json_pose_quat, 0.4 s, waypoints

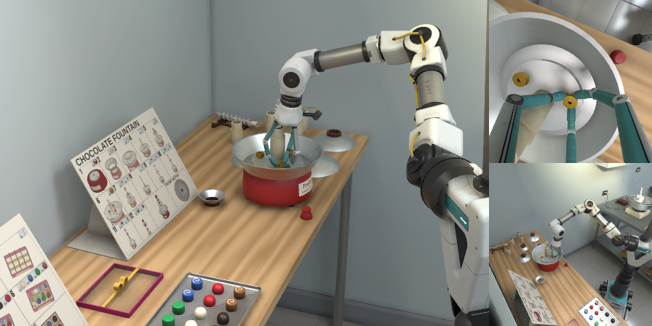R 308 -706 125, 7 -15 -99, 61 79 -8, 18, tips 0 -15 198, 14 5 198, -14 10 198. Base. Camera 752 1330 1078, -15 -90 -42, -99 16 0
{"arm": {"position": [0.308, -0.706, 0.125], "rotation": [0.056, 0.321, 0.944, -0.060], "gripper": 0.018, "thumb": [0.000, -0.015, 0.198], "index": [0.014, 0.005, 0.198], "middle": [-0.014, 0.010, 0.198]}, "base": [0.000, 0.000, 0.000]}

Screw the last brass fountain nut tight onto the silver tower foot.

{"arm": {"position": [0.309, -0.706, 0.125], "rotation": [0.022, 0.707, 0.703, -0.080], "gripper": 0.003, "thumb": [0.000, -0.010, 0.197], "index": [0.003, 0.003, 0.195], "middle": [-0.005, 0.002, 0.195]}}
